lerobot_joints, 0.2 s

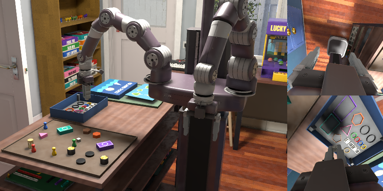R joints 97 43 18 87 1 32 -65, 7 -621 114, 1 1 -100, -53 -84 -1, 15. L joints -14 17 20 109 0 33 14, 400 104 214, 0 0 -100, 0 -100 0, 94. Torso joints 794. Base. Camera 1451 322 738, -87 -36 -34, -39 92 2
{"right_j1.pos": 97.2, "right_j2.pos": 42.9, "right_j3.pos": 18.0, "right_j4.pos": 87.4, "right_j5.pos": 0.5, "right_j6.pos": 32.0, "right_j7.pos": -65.3, "right_grip.pos": 16, "left_j1.pos": -13.7, "left_j2.pos": 17.4, "left_j3.pos": 20.1, "left_j4.pos": 109.0, "left_j5.pos": 0.1, "left_j6.pos": 33.5, "left_j7.pos": 13.5, "left_grip.pos": 100, "t1.pos": 794.3, "forward.pos": 0.0, "left.pos": 0.0, "turn_left.pos": 0.0}

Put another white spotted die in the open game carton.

{"right_j1.pos": 101.9, "right_j2.pos": 45.5, "right_j3.pos": 16.6, "right_j4.pos": 83.7, "right_j5.pos": -0.3, "right_j6.pos": 33.9, "right_j7.pos": -79.3, "right_grip.pos": 0, "left_j1.pos": -13.7, "left_j2.pos": 17.4, "left_j3.pos": 20.1, "left_j4.pos": 109.1, "left_j5.pos": 0.1, "left_j6.pos": 33.5, "left_j7.pos": 13.6, "left_grip.pos": 100, "t1.pos": 794.3, "forward.pos": 0.0, "left.pos": 0.0, "turn_left.pos": 0.0}
